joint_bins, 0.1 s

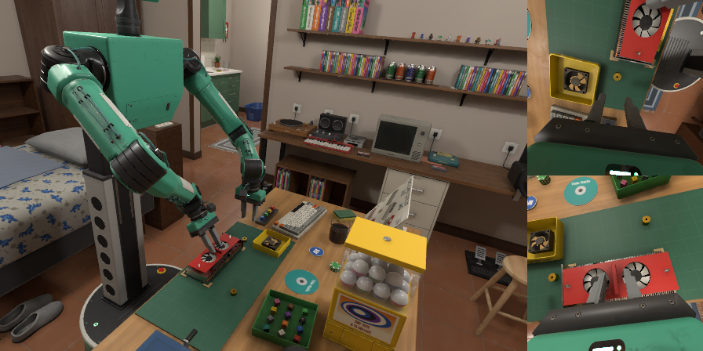R joints 68 15 -132 104 -164 72 127, 457 -57 70, 57 0 -82, 0 -100 0, 32. L joints 30 28 -59 99 39 -92 146, 488 127 113, 1 0 -100, -100 -2 -1, 36. Torso joints 846. Camera 963 -807 773, -38 83 -41, 89 45 8

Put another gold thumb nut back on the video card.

135 128 127 132 135 127 117 73 128 128 128 128 128 128 128 83 128
